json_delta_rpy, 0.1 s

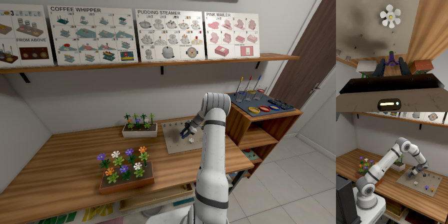R 604 -117 110, 3 61 -79, -100 5 0, 38. Base. Camera 10 131 766, 81 -18 -56, -21 -98 0

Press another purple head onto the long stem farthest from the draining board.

{"arm": {"position": {"x": 10.4, "y": 17.4, "z": 12.7}, "rotation": {"roll": 0.0, "pitch": 0.0, "yaw": -2.6}, "grip": 0.00}}
